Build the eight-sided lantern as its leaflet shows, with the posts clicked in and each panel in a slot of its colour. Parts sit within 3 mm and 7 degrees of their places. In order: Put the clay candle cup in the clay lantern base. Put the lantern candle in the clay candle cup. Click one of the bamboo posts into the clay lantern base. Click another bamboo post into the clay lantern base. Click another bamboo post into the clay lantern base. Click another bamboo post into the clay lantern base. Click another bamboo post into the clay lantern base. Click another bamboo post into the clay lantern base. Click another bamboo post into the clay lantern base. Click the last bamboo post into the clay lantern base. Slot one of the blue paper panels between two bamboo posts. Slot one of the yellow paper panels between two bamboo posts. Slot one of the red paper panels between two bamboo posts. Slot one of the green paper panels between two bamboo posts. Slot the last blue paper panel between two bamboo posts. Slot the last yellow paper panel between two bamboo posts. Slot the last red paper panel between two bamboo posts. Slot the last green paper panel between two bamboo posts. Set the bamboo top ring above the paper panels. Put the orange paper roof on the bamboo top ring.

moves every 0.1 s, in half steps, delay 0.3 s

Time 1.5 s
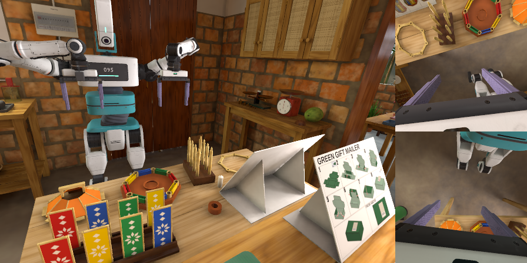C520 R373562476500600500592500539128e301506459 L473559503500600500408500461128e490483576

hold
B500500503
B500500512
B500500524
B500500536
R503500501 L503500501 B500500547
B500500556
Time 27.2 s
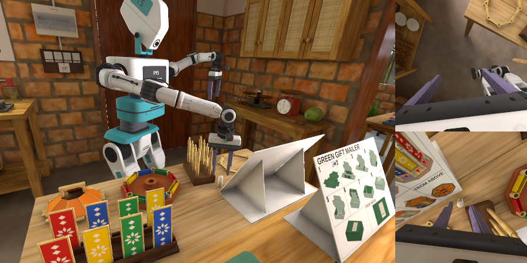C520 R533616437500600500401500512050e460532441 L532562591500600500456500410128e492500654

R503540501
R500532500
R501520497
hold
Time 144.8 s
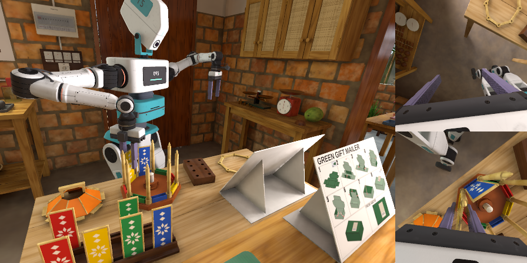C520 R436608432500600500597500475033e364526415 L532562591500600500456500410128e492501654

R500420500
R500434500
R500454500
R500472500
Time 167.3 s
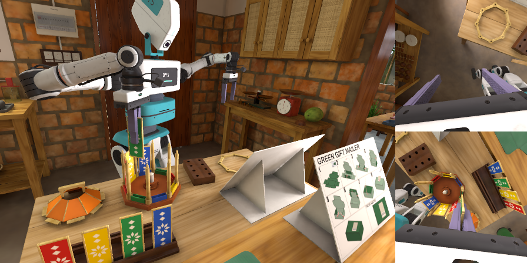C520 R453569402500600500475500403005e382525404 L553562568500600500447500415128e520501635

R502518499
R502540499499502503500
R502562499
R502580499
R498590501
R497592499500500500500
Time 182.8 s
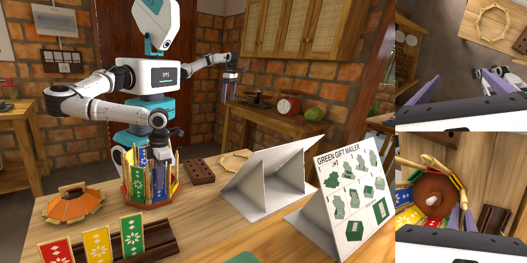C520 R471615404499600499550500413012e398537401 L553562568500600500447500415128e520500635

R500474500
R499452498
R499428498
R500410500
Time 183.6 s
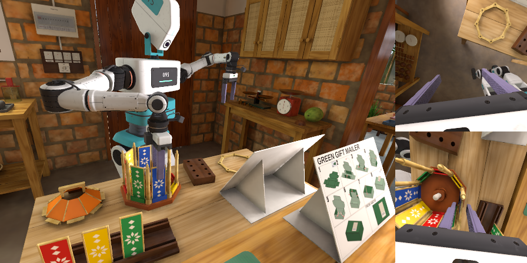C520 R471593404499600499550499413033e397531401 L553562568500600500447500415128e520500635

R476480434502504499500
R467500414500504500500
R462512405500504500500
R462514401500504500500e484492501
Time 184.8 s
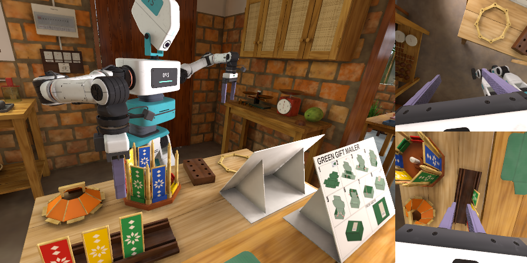C520 R453587354499600501543501410033e396528401 L553562568500600500447500415128e520501635

R489504468496502501500
R496502480
hold
hold
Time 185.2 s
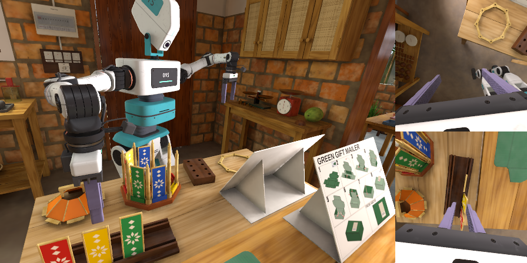C520 R447589340500600501542501409033e404528400 L553562568500600500447500415128e520501635

hold
hold
hold
R500518500
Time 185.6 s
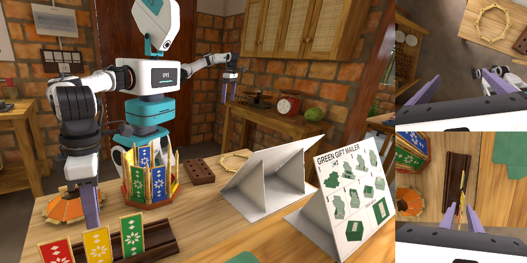C520 R447589338499600500541500409033e405528400 L553562568500600500447500415128e520501635

R500536500
R499550498
R499560498
R500564500
R502564499
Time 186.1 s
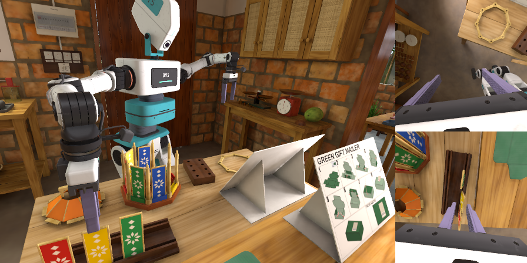C520 R447596338499600500541500409033e405531400 L553562568500600500447500415128e520501635

R502562499
R500556500
R500540500
R500524500
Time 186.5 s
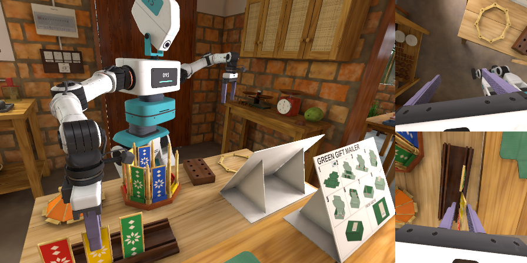C520 R447611338499600500541500409033e406536400 L553562568500600500447500415128e520501635

R500512500
hold
hold
R500498500500500500468
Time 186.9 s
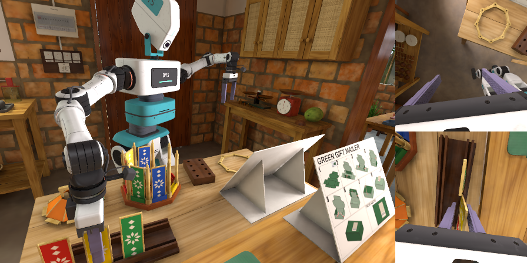C520 R447617338499600500541500409033e407538401 L553562568500600500447500415128e520501635

hold
hold
hold
hold
hold
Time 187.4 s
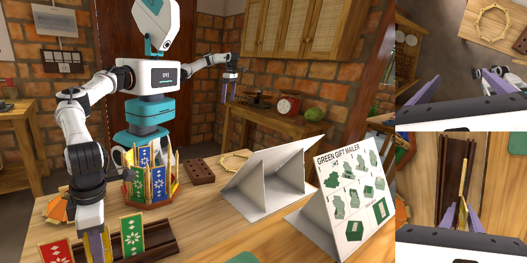C520 R447617338499600500541500409005e407538401 L553562568500600500447500415128e520501635

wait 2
R500478500
R500452500
R499426504
R500410513502498499500
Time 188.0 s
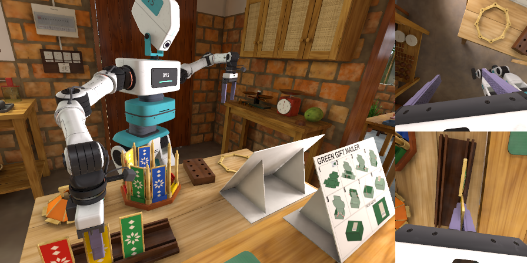C520 R447615338499600500541500409005e407538401 L553562568500600500447500415128e520501635

R498402526502494499500
R496404539500490500500
R498412556501486502500
R500422570503482501500
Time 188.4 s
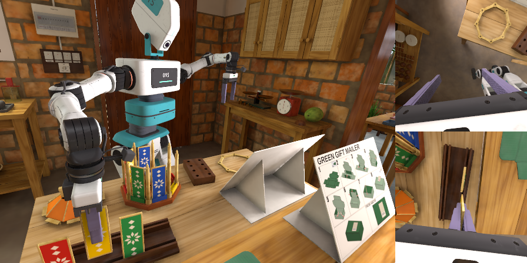C520 R447599340500600500542500409005e400531400 L553562568500600500447500415128e520501635

R505434583503478501500
R508446592503474501500
R516458598504472501500
R523468600504472501500
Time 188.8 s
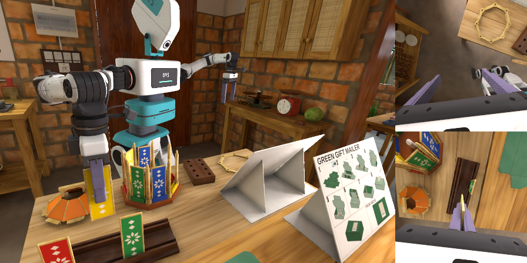C520 R447578356500600498555499416005e389527402 L553562568500600500447500415128e520501635

R530474602503472501500
R538480601502470499500e504492501
R546486599504468499500e520492496
R553492594504468501500e535496490
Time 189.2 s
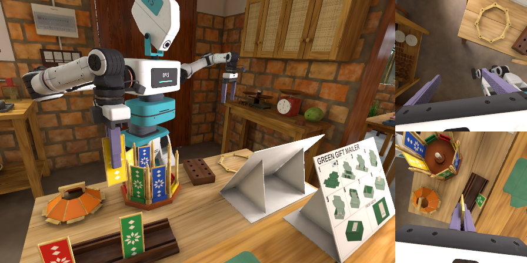C520 R451570377499600498571499430005e385526403 L553562568500600500447500415128e520501635

R562498591503470501500
R567500587502470499500
R572502581502470499500
R574504574502472499500
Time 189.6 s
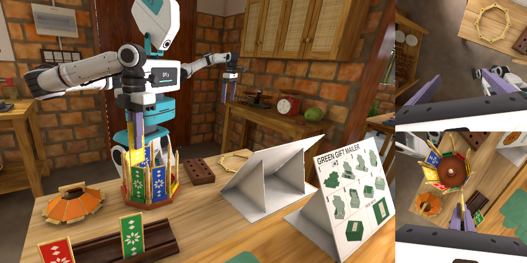C520 R461568396499600499585500447005e392524401 L553562568500600500447500415128e520500635

R564504559502478499500e567492499
R551504544502484499500e549480501
R535502528502488499500e534486501
R520502516e522496501
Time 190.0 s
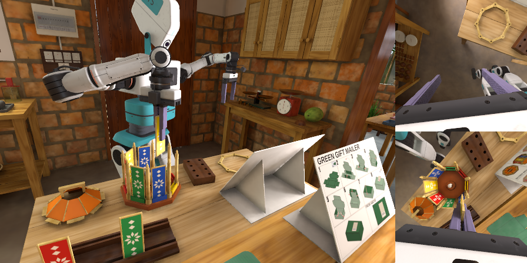C520 R478568415499600499595501468005e408524400 L553562568500600500447500415128e520500635

R511502507499498498500
hold
hold
hold
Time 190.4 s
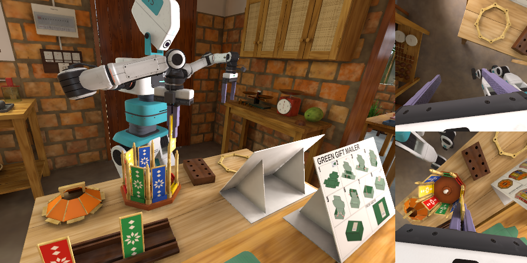C520 R483569419499600499596500473005e414522400 L553562568500600500447500415128e520500635

hold
R499518498
R499540498
R500564500
R500580500
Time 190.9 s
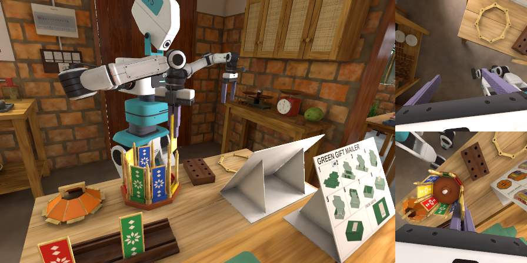C520 R483569419500600499596500473005e413523400 L553562568500600500447500415128e520501635

R500590500
R500592500
R500590500496500499500
R500582500492500501500
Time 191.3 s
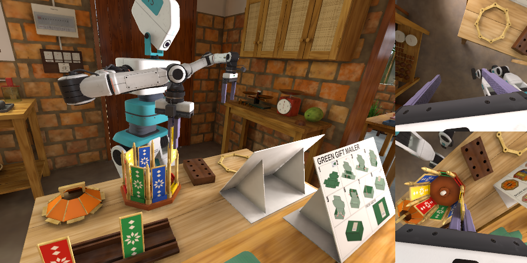C520 R483584419499600499596500473005e411529400 L553562568500600500447500415128e520501635

R500562500
R500544500496500501500
R500528500
R500516500
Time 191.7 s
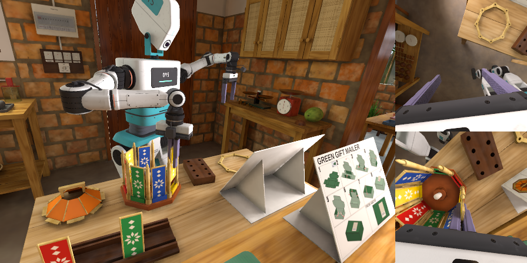C520 R483604419498600496596500473005e412535401 L553562568500600500447500415128e520501635

R500508500
R501506502
R501504502
R501502502502500499500
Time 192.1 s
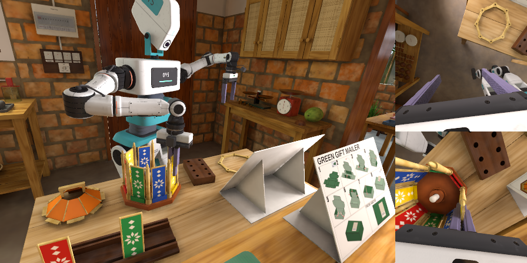C520 R483609419498600494596500473005e412537401 L553562568500600500447500415128e520501635

hold
R501500502502500499500
R501500504
R501502504502500499500
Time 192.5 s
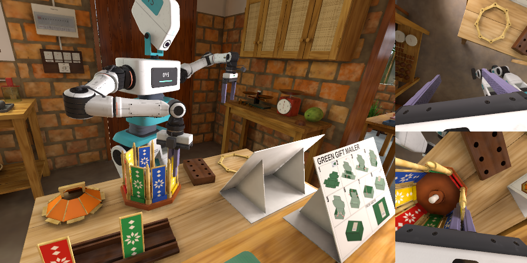C520 R483610419498600495596500473005e412537401 L553562568500600500447500415128e520501635

hold
R498504501502500499500
R497510499504500499500
R499512496504500499500e496496499
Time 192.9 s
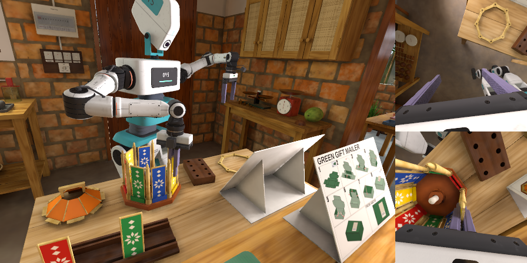C520 R483610420499600496596500473005e412537401 L553562568500600500447500415128e520500635

R501514496502500499500
R501512496502500499500
R499510498
R500508500
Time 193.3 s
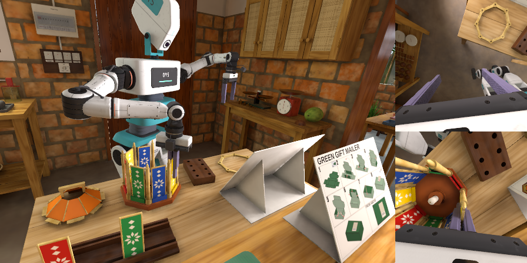C520 R483612419499600498596500473005e411537401 L553562568500600500447500415128e520501635

R500506500
hold
hold
R500500500
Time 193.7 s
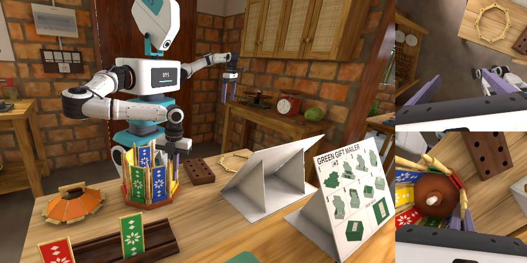C520 R483614419499600499596500473005e411538401 L553562568500600500447500415128e520501635

hold
hold
hold
R500500500500500500510
R500500500500500500507
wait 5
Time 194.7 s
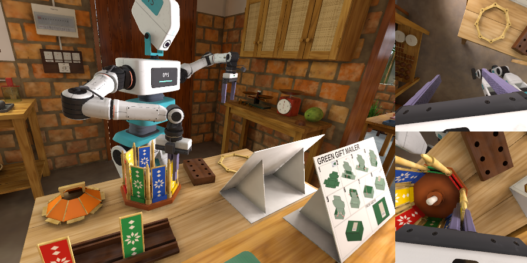C520 R483614419499600499596500473012e411538401 L553562568500600500447500415128e520501635

hold
hold
hold
hold
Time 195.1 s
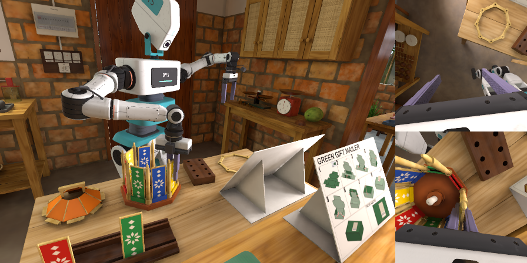C520 R483614419499600499596500473012e411538401 L553562568500600500447500415128e520501635

R500498500500500500521
R500494500
R500476500
R500456500
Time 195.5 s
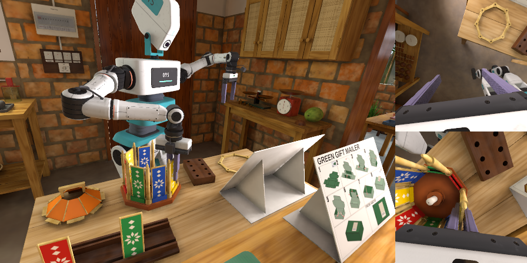C520 R483614419499600499596500473012e411538401 L553562568500600500447500415128e520501635

R500432500
R499412498
R499400498
R498398494500502500500
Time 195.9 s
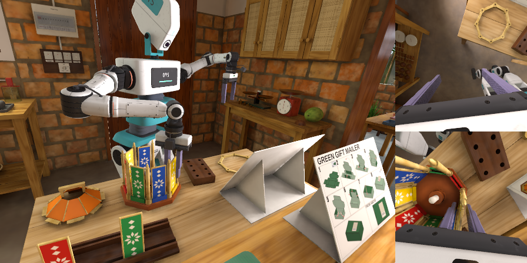C520 R483607419500600499596500473033e410535400 L553562568500600500447500415128e520501635

R489406479500506500500
R476418460501512502500
R461440439501518502500
R453464423500522500500
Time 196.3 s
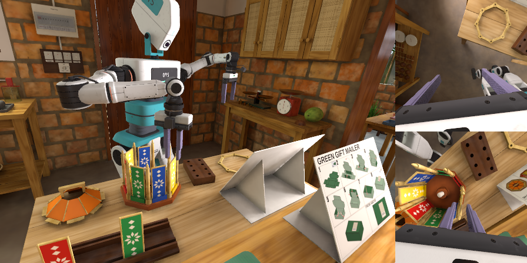C520 R482585418500600499596499472033e409528400 L553562568500600500447500415128e520501635

R448486414500524500500
R445502413501524502500
R445512413501524502500
R445518413498526501500
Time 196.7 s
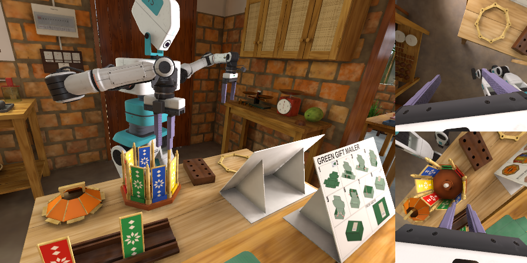C520 R473573403500600500591500459033e399525400 L553562568500600500447500415128e520501635

R447520412498526501500
R447522412498524501500e470498506
R448522414498524501500e474498504
R445522413498524501500e484500503
